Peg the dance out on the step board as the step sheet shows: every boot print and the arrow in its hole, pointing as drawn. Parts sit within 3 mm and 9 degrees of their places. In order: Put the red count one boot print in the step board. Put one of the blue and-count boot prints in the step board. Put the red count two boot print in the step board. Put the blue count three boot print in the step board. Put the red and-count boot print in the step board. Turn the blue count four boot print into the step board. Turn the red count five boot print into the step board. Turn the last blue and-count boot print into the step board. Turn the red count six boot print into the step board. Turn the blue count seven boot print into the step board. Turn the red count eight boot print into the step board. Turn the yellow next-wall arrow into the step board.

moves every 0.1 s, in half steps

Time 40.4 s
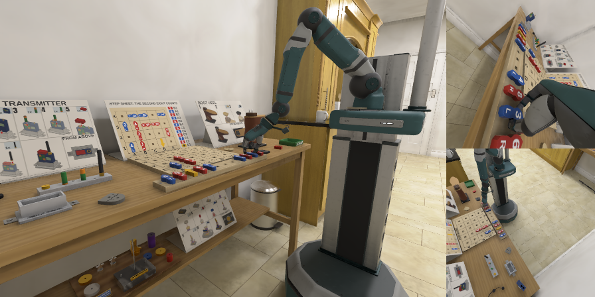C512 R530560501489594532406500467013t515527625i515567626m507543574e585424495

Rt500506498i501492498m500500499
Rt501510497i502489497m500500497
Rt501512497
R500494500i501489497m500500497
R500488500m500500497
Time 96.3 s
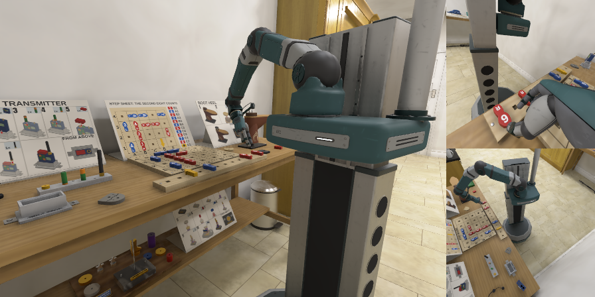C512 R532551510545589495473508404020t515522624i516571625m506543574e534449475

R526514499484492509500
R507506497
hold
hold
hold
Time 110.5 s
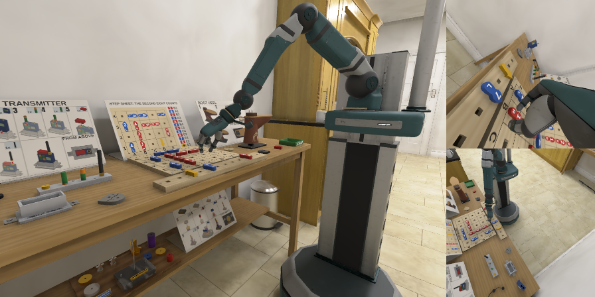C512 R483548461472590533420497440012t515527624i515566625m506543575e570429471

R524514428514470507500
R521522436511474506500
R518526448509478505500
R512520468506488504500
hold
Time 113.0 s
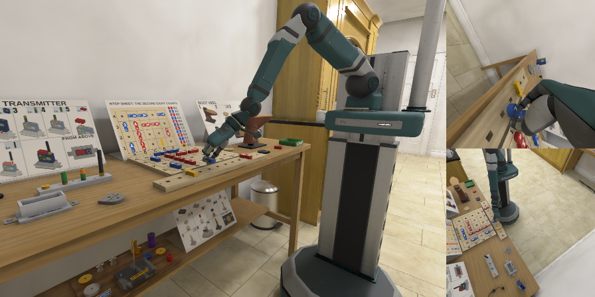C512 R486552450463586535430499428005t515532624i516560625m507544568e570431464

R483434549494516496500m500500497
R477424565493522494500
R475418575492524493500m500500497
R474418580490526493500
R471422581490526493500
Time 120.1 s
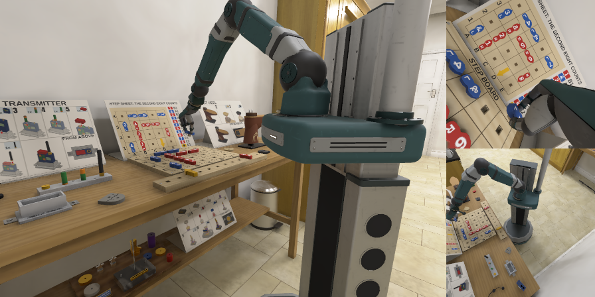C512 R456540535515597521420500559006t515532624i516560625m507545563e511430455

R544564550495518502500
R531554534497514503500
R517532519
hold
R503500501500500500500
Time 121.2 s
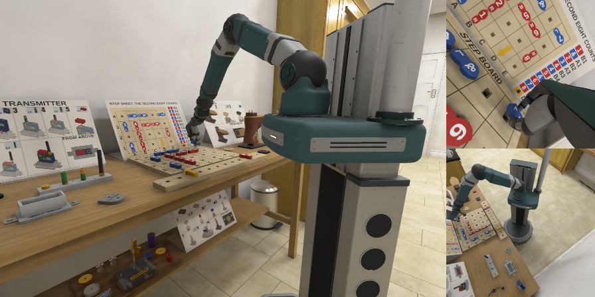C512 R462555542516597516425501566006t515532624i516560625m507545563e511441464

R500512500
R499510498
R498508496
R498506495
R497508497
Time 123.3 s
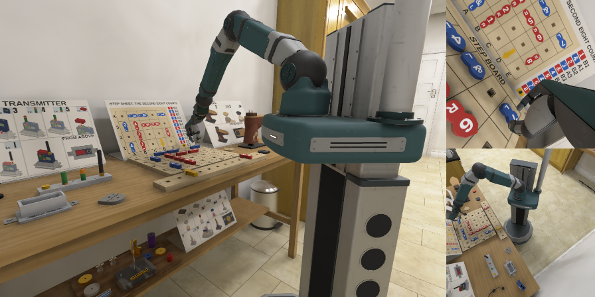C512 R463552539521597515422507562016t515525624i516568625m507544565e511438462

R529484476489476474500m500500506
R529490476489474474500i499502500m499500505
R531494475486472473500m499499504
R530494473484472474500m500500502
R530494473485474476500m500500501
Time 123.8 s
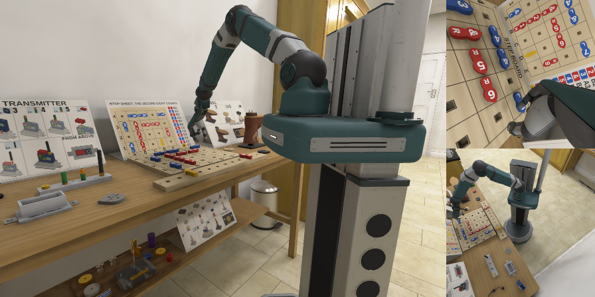C512 R472549532540591511414532539019t515523624i515571625m506544573e513435460

R529494476484474479500m500500501
R531496475484472479500
R530498473482470480500
R530498473481470482500
R530498473481472482500
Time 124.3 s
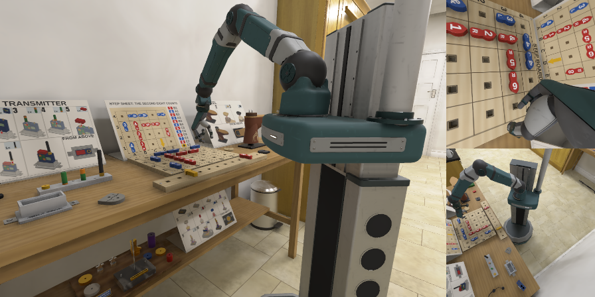C512 R480548525553584511415552511020t515523624i515572625m506543574e513435460

R532500474480472485500
R532500474480470485500
R532498473478470486500
R532498473477472488500
R532500473477472488500
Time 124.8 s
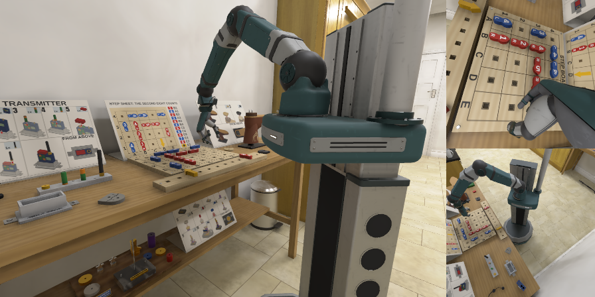C512 R488547519560579511423561481020t515523624i515572625m506543574e514435461

R532500474476472491500
R532500474476472491500
R532500473474472492500
R532502473473472493500
R532502473473472494500
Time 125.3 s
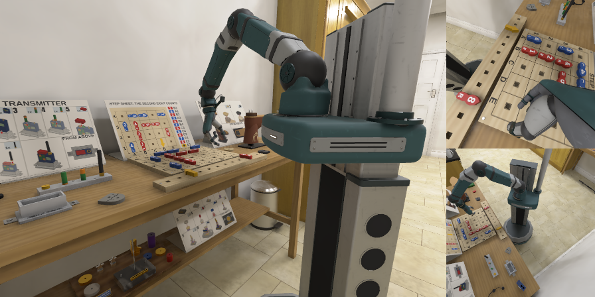C512 R497547511563577510438558447020t515523624i515572625m506543574e514437463

R532502473472472497500
R533500472472474497500
R534502474471476498500
R534504474470476501500
R532504474470476502500
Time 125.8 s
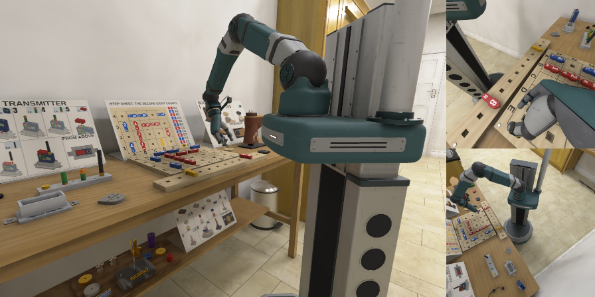C512 R506548504562578505455541421020t515523624i515572625m506543574e516440466

R532504473469478503500
R533506472469478503500
R534508474468480506500
R535510475468482508500
R532516474468484508500
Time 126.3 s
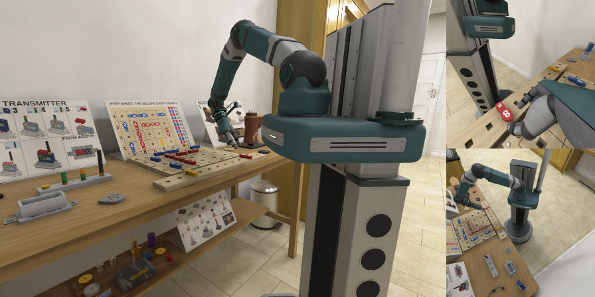C512 R515550497557582494471514405020t515523624i515572625m506543574e518444469

R528522479471486509500
R516516486483492506500
hold
hold
R500500500500500500500
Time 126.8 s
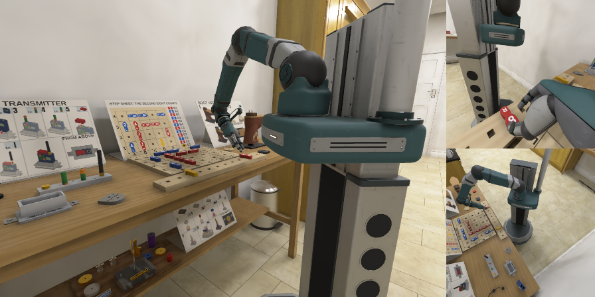C512 R519553494555583487477500403020t515523624i515572625m506543574e519448472

R500500500
R502502499
R510514498500502500500
R518528496500504500500
R514532498
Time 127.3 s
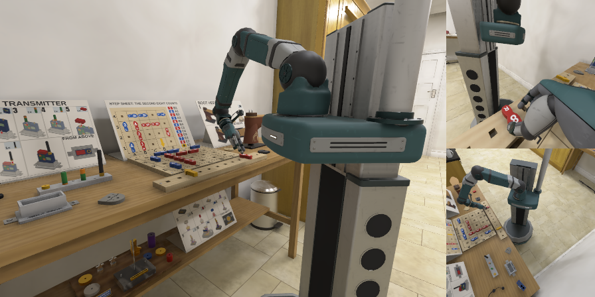C512 R521556493554583486475500403020t515523624i515572625m506543574e520449473

R504526500t500504500i500496500
R500516500
hold
Rt500503500i500496500
hold
Rt500498500i500501500
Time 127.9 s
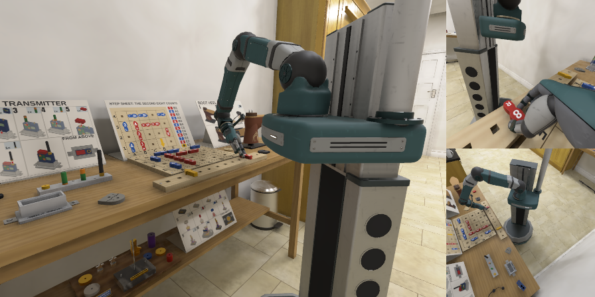C512 R521560493554583486475500403014t515527624i515568625m506543574e520452474

Rt500502499i501497499
Rt500507498i501493498m500500497
R500496500t501510498i501490498
R500490500m500500497
R500478500m500500497
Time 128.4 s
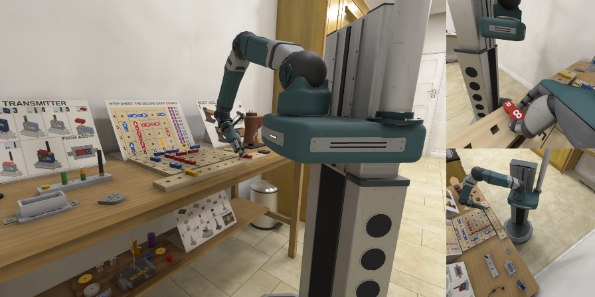C512 R521559493554583486475500403012t515528624i515566625m506544571e520451474

R500468500502500499500m500500497
R496466502510508493500m500500497
R491468504518514487500m500500497
R487476506524520485500
R486482508527522486500m500500497
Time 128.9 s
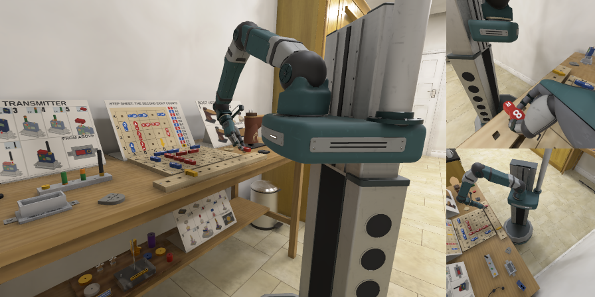C512 R520551494559580490467513407012t515528624i515566625m506544567e520444470

R488488508527524486500
R489490509526524489500
R489492509526524489500m500501498
R487492510526526489500
R488494508525528491500
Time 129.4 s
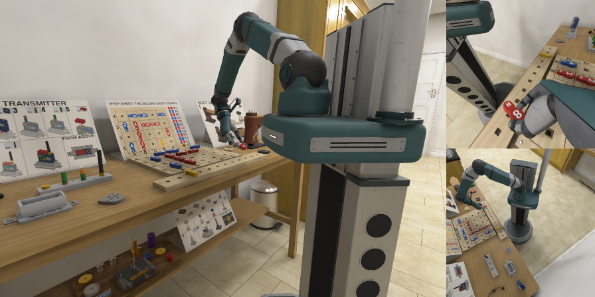C512 R517548496565575494452536420012t515528624i515566625m506544564e520438466

R489494509525528491500
R489494509524528494500
R489494509524528494500
R489494509524530494500
R492496510522530495500
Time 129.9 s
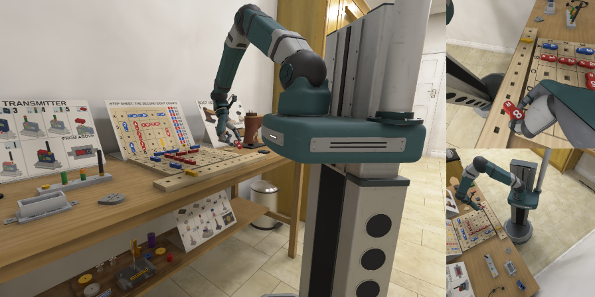C512 R513547499570571492436557448012t515528624i515566625m506545563e521433463

R492496510523530496500
R492496510521532497500
R489494509522532499500
R491496509522532499500
R492496510520532500500
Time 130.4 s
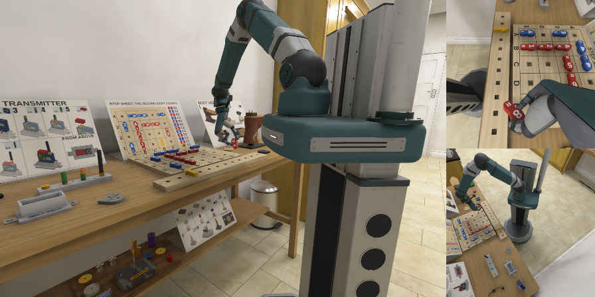C512 R510546501568572486427565480012t515528624i515566625m506545563e522429460

R492496510521532502500
R490498511519532503500
R489496509519534503500
R492496510517534503500
R492496510518532505500
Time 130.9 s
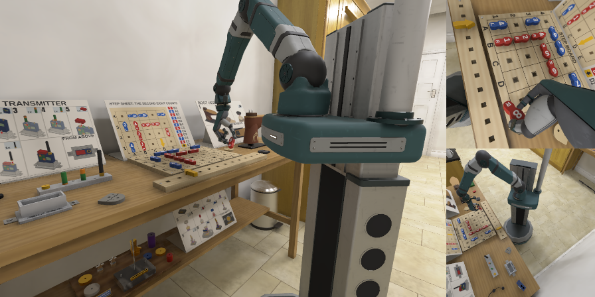C512 R508545503562576478425565514012t515528624i515566625m506545563e524425457

R491498509519532507500
R491498509519534507500
R493498508517534508500
R491496509515534509500
R491498509515534509500
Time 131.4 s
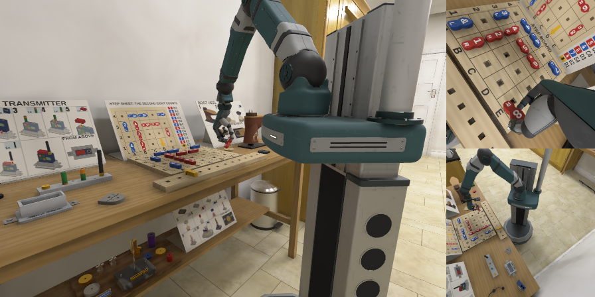C512 R505545506549583473430556545012t515528624i515566625m506545563e526421454

R491498509516534510500
R493498508514532511500
R493498508515532513500
R491498509515532513500
R493498508513532514500
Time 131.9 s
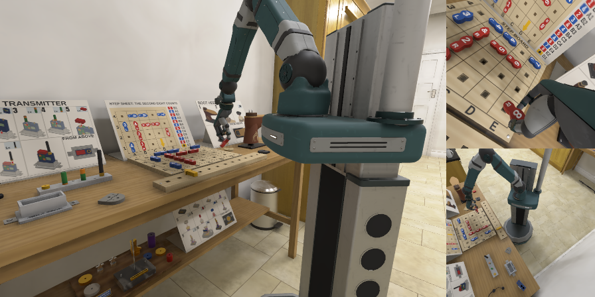C512 R502544508532591473443541571012t515528624i515566625m506545563e528418451

R493500508514532516500
R493500508514532516500
R494500505512532517500
R494500505513532518500
R493502508511532519500
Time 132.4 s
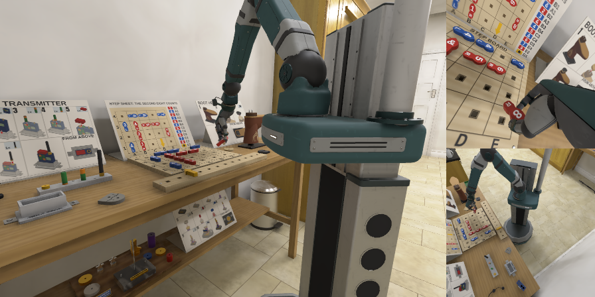C512 R499545510510597477462525589012t515528624i515566625m506545563e529416449

R493502508511530519500
R494502505512530521500
R494502505512530523500
R494502505511530524500
R493504508508528523500
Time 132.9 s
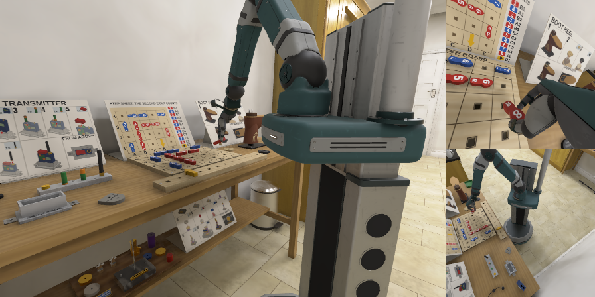C512 R496545512486598487485510598012t515528624i515566625m506545563e529416448

R493506508509528525500
R494508505510526526500
R494508505510526526500
R494508505508526527500
R492510506508524527500
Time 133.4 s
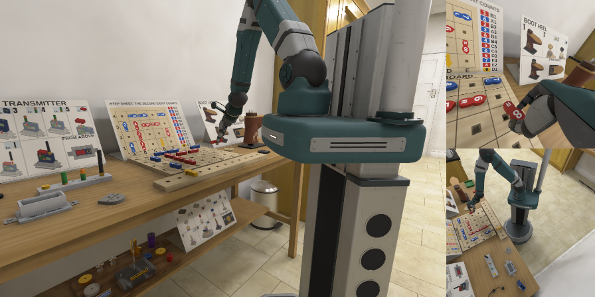C512 R493547514462592501508502600012t515528624i515566625m506545563e528419451

R494514505509524529500
R494522505509522529500
R494528505507518525500
R495520502503512516500
R498508501
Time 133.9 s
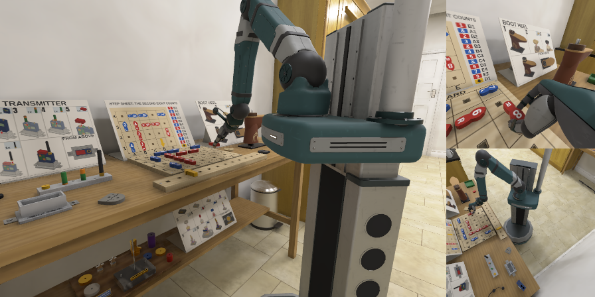C512 R491551516444582515525500597012t515528624i515566625m506545563e525426458

hold
hold
R503514501503502503500
R503526501505504506500
R500528500
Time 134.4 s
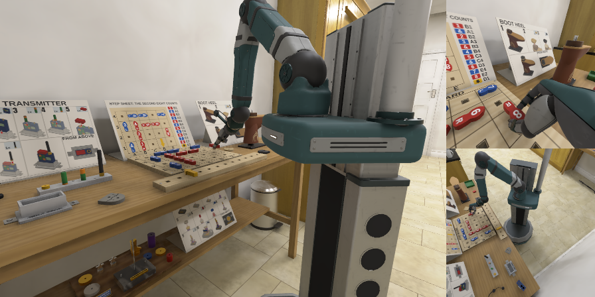C512 R491554516442580517527499596012t515528624i515566625m506545563e524429461

R500520500
R500514500
R500512500
R500510500
R500510500
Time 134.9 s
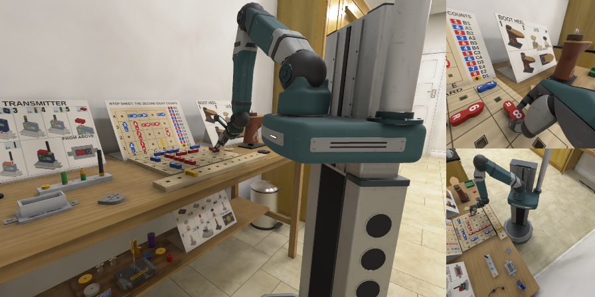C512 R491558516442579517527499596012t515528624i515566625m506545563e523432463

R500510500
R498508501
R498504501
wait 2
Rt500504499i501496499
R500498500t499500500i500499500
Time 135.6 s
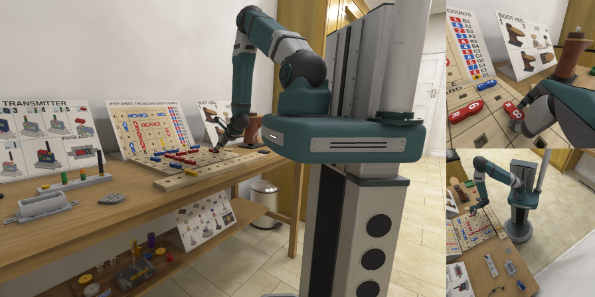C512 R491560516441579517527499596013t516528624i515566625m506545563e522434464

R500494500t500498500i500502500
R500488500t500496500i500504500
R500478500
R497466499t500501500i500499500m500500501
R485456496500492496500t500502500i500498500m500499505
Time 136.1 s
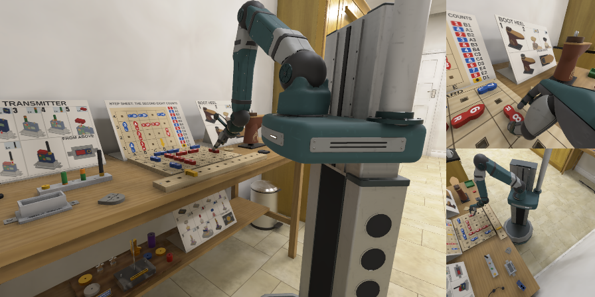C512 R491555516441579517527499596018t515524624i515570625m506545563e523430462

R470448492501484488500t500501500m500498507
R456442489503476483500m500499507
R443438486503472481500m500500505
R439440486504470479500m500501504
R438442484504468479500i500501500m500500502
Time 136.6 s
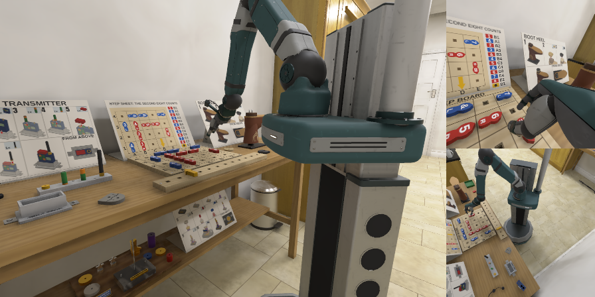C512 R480541513451587508506494600015t515525624i515568625m506543572e524418449

R436446485504468480500m500500502
R435446483504468480500
R435450483506468480500
R437452482507468481500
R439462481505470482500
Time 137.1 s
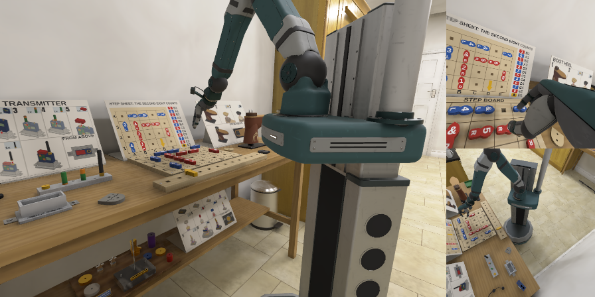C512 R465528509466594501476491597016t515525624i515569625m506543574e523412438

R444474483504472485500
R465486490502482490500
hold
R497498497
R497500499501500502500
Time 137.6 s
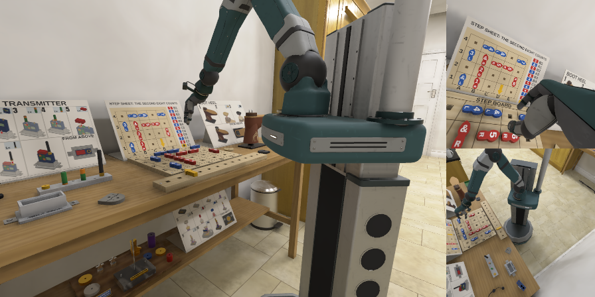C512 R458524507474597499463491592016t515525624i515569625m506543574e522412436

hold
hold
R499500498
B500500505
B500500516
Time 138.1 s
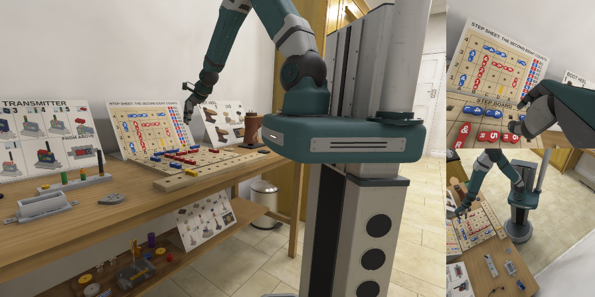C512 R457524507473596499463491592016t515525624i515569625m506543574e521412436

B500500529
B500500541
R499500498 B500500551
B500500560
B500500568
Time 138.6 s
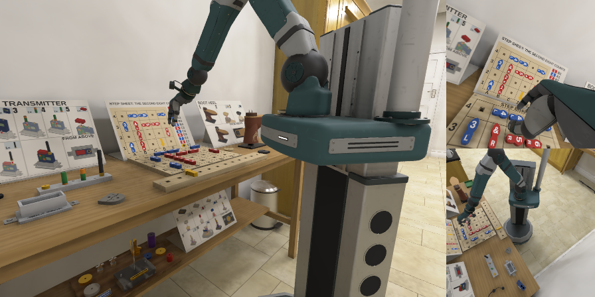C512 R442524488474596495449491585016t515525624i515569625m506543574e517412429

B500500574
R499500498 B500500579
B500500581
B500500581
B500500580
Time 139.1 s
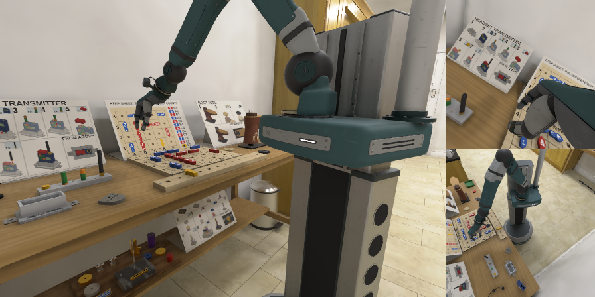C512 R422524450476596488427491568016t515525624i515569625m506543574e511412414

B500500577
B500500572
B500500565
R500498500 B500500556
B500500546
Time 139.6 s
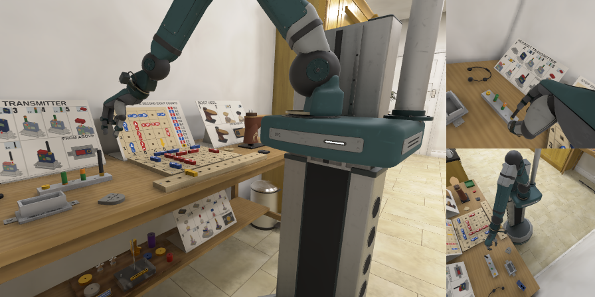C512 R415524414480596482412491547016t515525624i515569625m506543574e509412401

R500500500 B500500536
R501500502 B500500525
B500500512
R501500502 B497500503
B489500499
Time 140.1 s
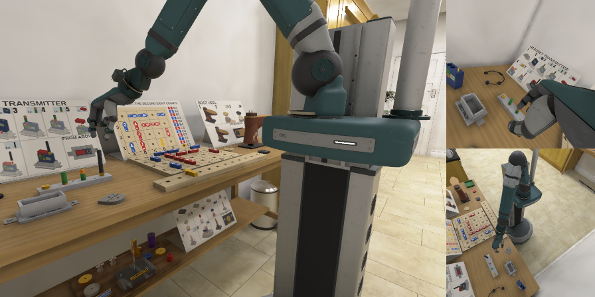C512 R414524402482596481409491540016t515525624i515569625m506543574e510412397

B478500499
B467500499
B458500500
B450500500
B442500500
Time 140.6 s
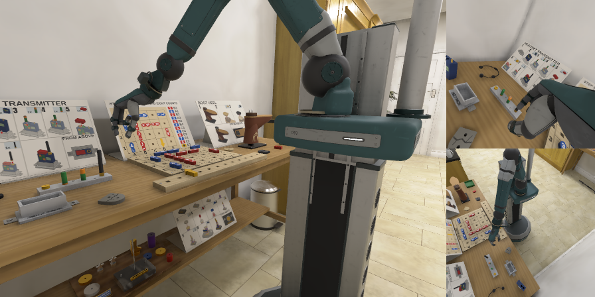C512 R427524416482596481409491540016t515525624i515569625m506543574e522412410

B436500500
R501498502 B433500500
B430500500
B429500500
B430500500
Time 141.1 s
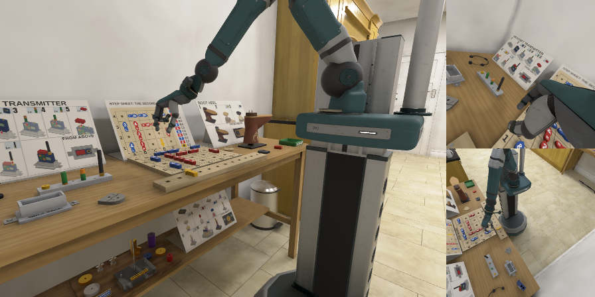C512 R451524441482596481409491540016t515525624i515569625m506543574e546412435

B433500500
B438500500
B443500500
B450500500
B459500500
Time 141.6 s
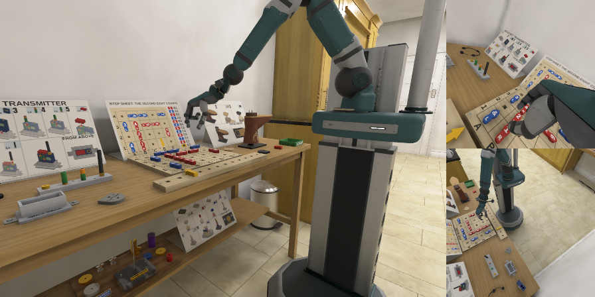C512 R473524465481596481409490540016t515525624i515569625m506543574e568412458

B468500500
B478500500
B490500500
hold
hold
